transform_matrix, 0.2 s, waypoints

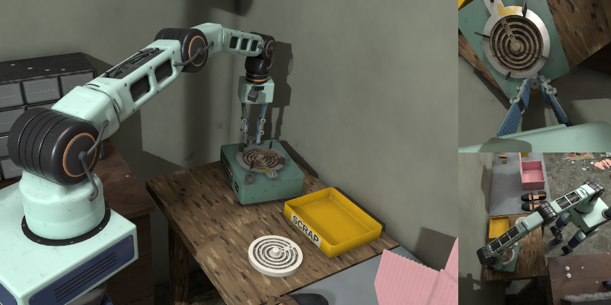R 721 106 111, 0 1 -100, -72 70 1, 26. Base. Camera -310 -622 792, 68 53 -51, 64 -77 5
matrix: -0.696 -0.718 -0.001 0.721 -0.718 0.696 0.006 0.106 -0.003 0.005 -1.000 0.111; gripper: 0.026
base: 0.000 0.000 0.000

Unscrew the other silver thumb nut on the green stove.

matrix: -0.310 -0.951 -0.004 0.722 -0.951 0.310 0.005 0.106 -0.003 0.005 -1.000 0.112; gripper: 0.020
base: -0.001 0.000 0.000
